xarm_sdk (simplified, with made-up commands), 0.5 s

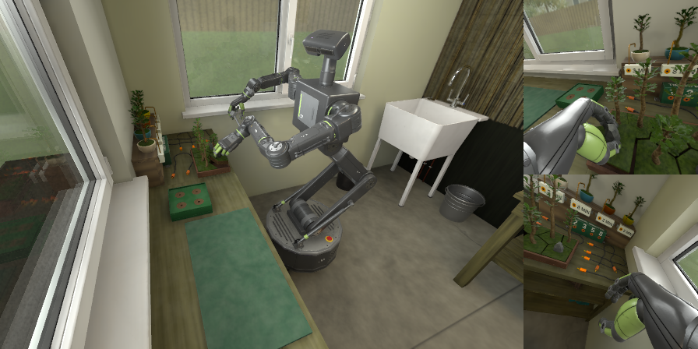R 327 -446 136, 7 13 -99, 96 -29 3, 35, tips 15 22 124, 24 72 125, 6 72 126, -10 40 66, -21 39 59. L 519 -107 99, 41 -35 -84, -79 -59 -13, 19, tips 15 -28 124, 24 -61 125, 6 -65 125, -10 -43 56, -22 -41 51. Base. Camera 704 939 707, -31 -76 -58, -93 36 3
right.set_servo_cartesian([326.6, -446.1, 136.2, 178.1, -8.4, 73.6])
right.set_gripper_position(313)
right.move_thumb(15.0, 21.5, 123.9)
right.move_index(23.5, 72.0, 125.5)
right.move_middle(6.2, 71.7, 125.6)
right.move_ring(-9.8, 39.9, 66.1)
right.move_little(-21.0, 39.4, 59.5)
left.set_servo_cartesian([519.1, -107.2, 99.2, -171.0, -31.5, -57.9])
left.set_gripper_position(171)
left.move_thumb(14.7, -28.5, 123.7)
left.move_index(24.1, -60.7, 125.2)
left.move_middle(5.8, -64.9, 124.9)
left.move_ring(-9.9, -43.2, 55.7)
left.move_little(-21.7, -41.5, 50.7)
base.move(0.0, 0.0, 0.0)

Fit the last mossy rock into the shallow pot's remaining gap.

right.set_servo_cartesian([326.4, -445.8, 136.6, 178.0, -8.3, 73.6])
right.set_gripper_position(311)
right.move_thumb(14.9, 21.3, 123.9)
right.move_index(22.8, 72.2, 125.5)
right.move_middle(6.0, 70.9, 124.7)
right.move_ring(-9.9, 40.1, 65.4)
right.move_little(-21.3, 39.1, 58.9)
left.set_servo_cartesian([520.8, -107.5, 95.9, -170.9, -31.8, -57.1])
left.set_gripper_position(41)
left.move_thumb(17.9, -54.3, 114.3)
left.move_index(21.6, -47.1, 120.2)
left.move_middle(5.4, -51.7, 119.7)
left.move_ring(-10.1, -43.5, 55.5)
left.move_little(-20.9, -40.7, 51.2)
base.move(0.1, 0.2, 0.0)
